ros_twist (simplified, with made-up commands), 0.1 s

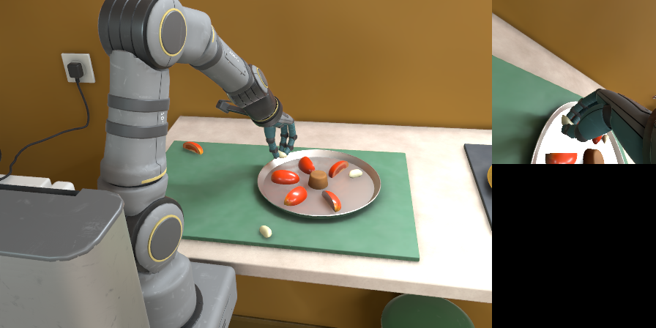R 483 -127 945, 1 0 -100, 86 -50 0, 9, tips 13 28 105, 18 50 105, 4 50 105. Base. Camera -423 -284 1461, 83 22 -51, 22 -97 -5

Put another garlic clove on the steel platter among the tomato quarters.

twist: {linear: {x: -0.008, y: -0.017, z: -0.074}, angular: {x: 0.03, y: -0.03, z: 0.05}}
gripper: {position: 0.000}
thumb: {thumb_x: 0.000, thumb_y: 0.000, thumb_z: 0.000}
index: {index_x: 0.000, index_y: 0.000, index_z: 0.000}
middle: {middle_x: 0.000, middle_y: 0.000, middle_z: 0.000}
cmd_vel: {linear: {x: 0.000, y: 0.000}, angular: {z: 0.00}}
